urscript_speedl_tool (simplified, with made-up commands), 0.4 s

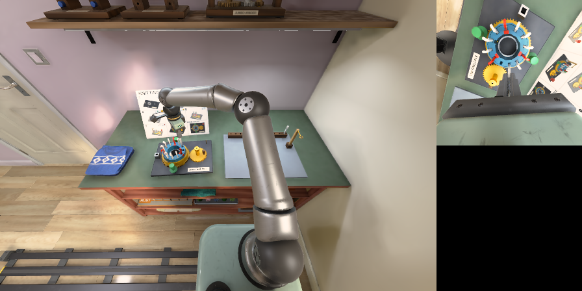R -206 554 537, 0 100 0, -56 0 83, 4. Base. Head 0 50. Camera 723, 0 77 64, 100 0 0

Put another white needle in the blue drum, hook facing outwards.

speedl(in_tool([-0.001, 0.000, 0.081, 0.00, 0.00, 0.00]), a=5)
rq_move(255)
set_base([0.000, 0.000, 0.000])
set_head([0.00, 0.00])
